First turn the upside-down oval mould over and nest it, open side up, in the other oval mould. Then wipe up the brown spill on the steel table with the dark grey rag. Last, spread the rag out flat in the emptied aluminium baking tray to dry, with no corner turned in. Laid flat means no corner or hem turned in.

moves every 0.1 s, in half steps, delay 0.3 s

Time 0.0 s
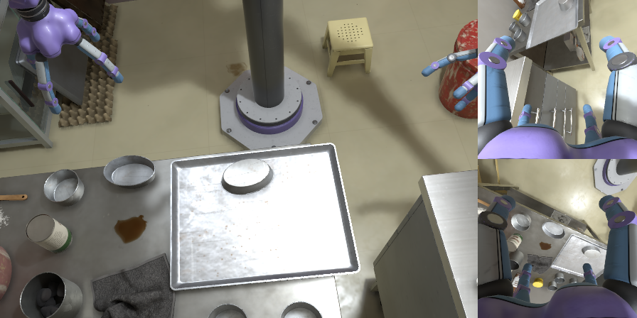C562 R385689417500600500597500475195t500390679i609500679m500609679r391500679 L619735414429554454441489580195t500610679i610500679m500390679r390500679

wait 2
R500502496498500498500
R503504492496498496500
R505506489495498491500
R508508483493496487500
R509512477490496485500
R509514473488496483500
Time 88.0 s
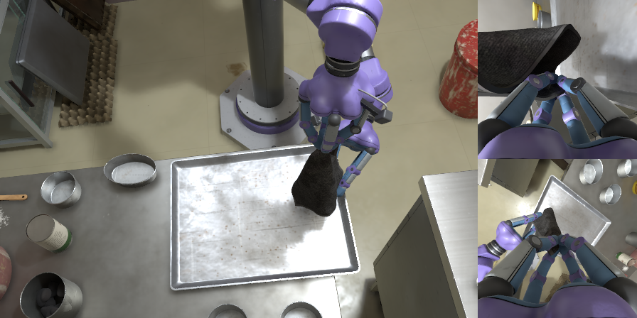C562 R528693363492596474401496516001t500492679i509502681m501513680r487508678 L539751363462537415437557553000t500510681i513503681m499490684r491500683

hold
hold
hold
hold
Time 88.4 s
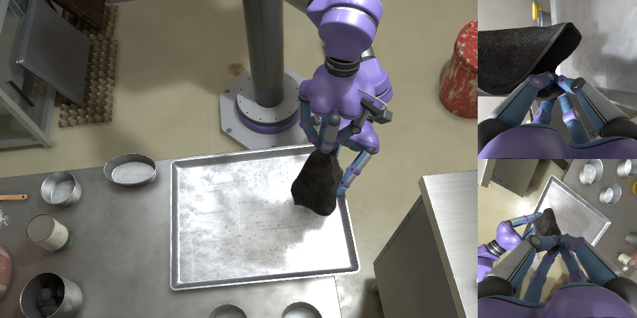C562 R528693363492596474401496516001t500492679i509502681m501513680r487508678 L539751363462537415437557553000t500510681i513503681m499490684r491500683

hold
hold
hold
hold
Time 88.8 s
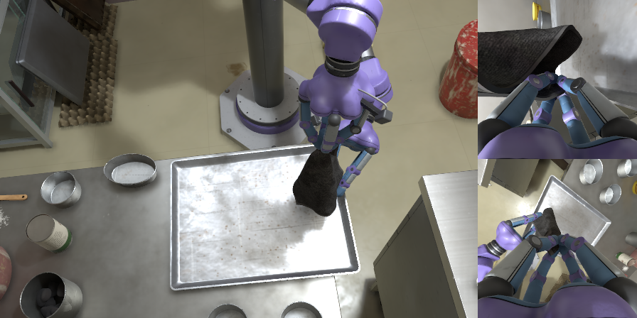C562 R528693363492596474401496516001t500492679i509502681m501513680r487508678 L539751363462537415437557553000t500510681i513503681m499490684r491500683

hold
hold
R498500500500498500500
R496500498 L500496500500502498500
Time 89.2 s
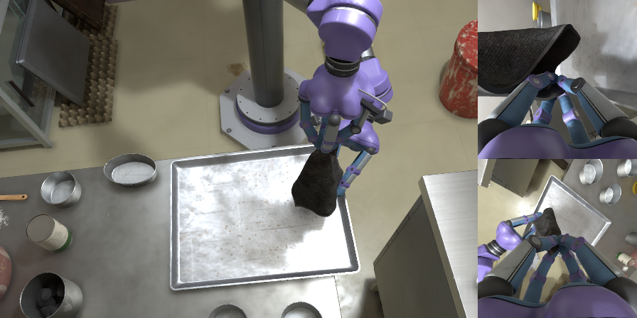C562 R528693363492596474401496516001t500492679i509502681m501513680r487508678 L539751363462537415437557553000t500510681i513503681m499490684r491500683

R492502497498494502500 L498492498
R486500496496490502500 L498486496500502498500
R479502494494484501500 L496480496500504498500
R469504490490478501500 L497474494498506496500
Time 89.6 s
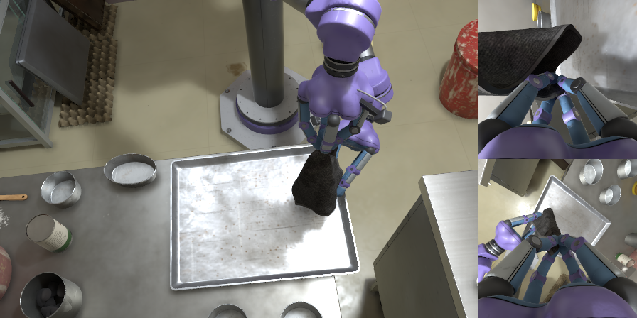C562 R527693363492596473401496514001t500492679i509502681m501513680r487508678 L538751363462538416438558554000t500510681i513503681m499490684r491500683

R463506490488472501500 L497468492499508494500
R459506489488470503500 L497462490501510494500
R453504487485468504500 L495458487501510494500
R451506484486466502500 L495460489499510494500
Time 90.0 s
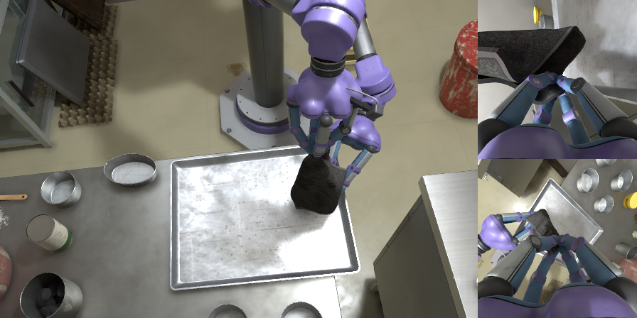C562 R523694362495595468400496503001t500492679i509502681m500513680r487508678 L538747362460538416440559555000t500510681i513503681m499490684r491500683

R451506484486464502500 L495460489499510494500
R453508485486464502500i464498472 L495460487499508494500
R453510487486464502500 L495462487499508494500t500471480
R453510487486464502500 L495464489501510494500
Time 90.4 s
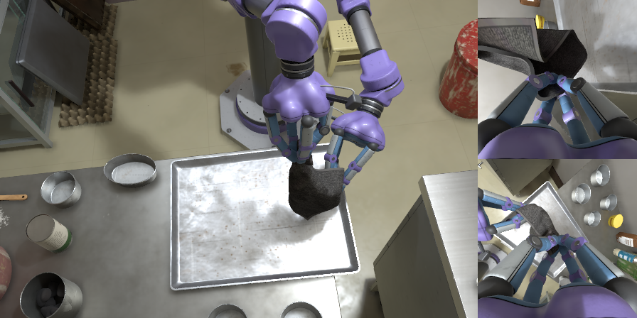C562 R513695358504590457403493476001t500492679i509502681m500512680r487507678 L537738360456540420448562559000t500510681i513503681m499490684r491501683

R455512485486464502500 L495468489501510494500
R457514485484464502500 L495468487499510494500
R457518485484464502500 L493472487499510494500
R459520485486464502500 L495474487501508494500
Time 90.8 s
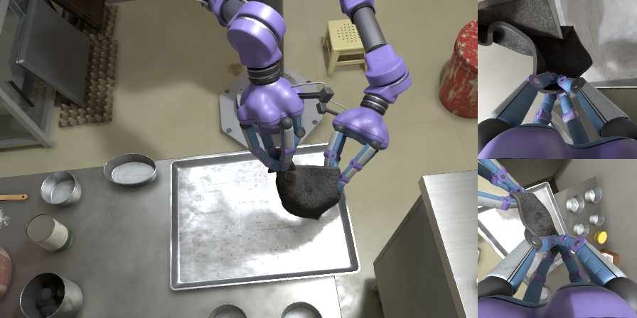C562 R504696355513586451411488455001t500492679i509502681m500512680r487507678 L536731358453541422454564562000t500510681i513503681m499490684r491501683

R462520484486464502500 L495478489501508494500
R463524486486464502500 L495480489498508496500
R463526486486464500500 L493484487498508496500
R465528486486464500500 L495486487501508494500
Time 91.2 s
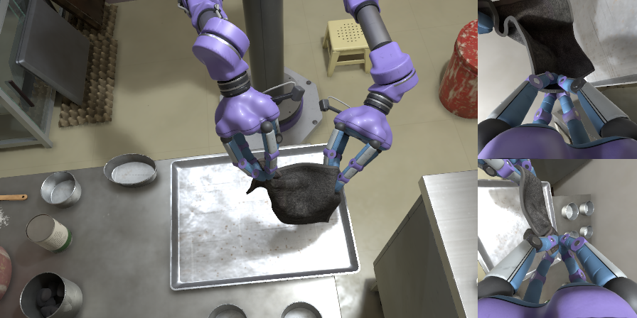C562 R496700352526580446426480435001t500492679i509502681m500512680r486507678 L534725356450543425461566564000t500510681i513503681m499490684r491501683

R466528484484464502500 L493488487501508494500
R469530486484464502500 L495488487499508494500
R469532486486464502500 L493490487499508494500
R468532484486464502500 L493492489501508494500
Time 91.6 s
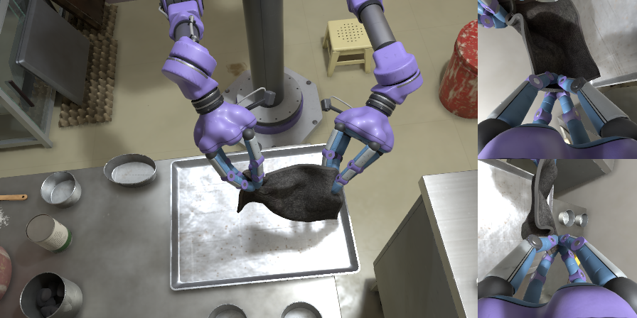C562 R488706348541575447449471419001t500492679i509502680m499512680r486507678 L533721353447545428469568566000t500510681i513503681m499490684r491501683

R468530484484464500500 L493490487500508496500
R467530486484464500500 L495492487500508496500
R469530486486464502500 L495492487499508494500
R474528485486466502500 L495492489499508494500
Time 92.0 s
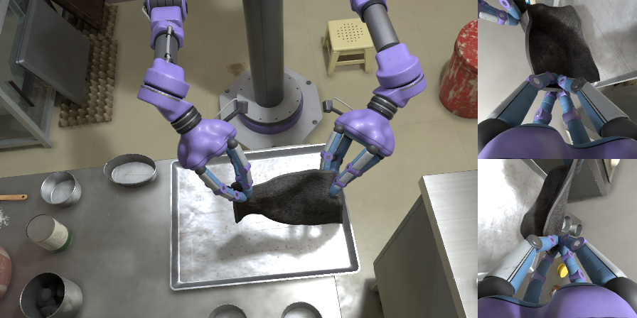C562 R482711346551570451469462413001t500492679i508502680m499512680r486506678 L532719351445547431475569567000t500510681i513503681m499490684r491501683

R475524487488472503500 L495492491500506496500
R477520489490476503500 L497494492500506496500
R483516494492482501500 L497496494
R489512495494486501500 L499496494500502498500
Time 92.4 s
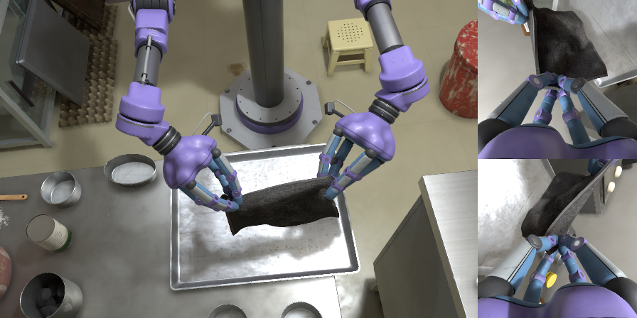C562 R476718343563566458493452413001t500491679i508502680m499512680r486506678 L530717348443549434481571568000t500510681i513503681m499490684r491501683

R494508497
R496502498498496502500 L500498498500502500500
hold
hold
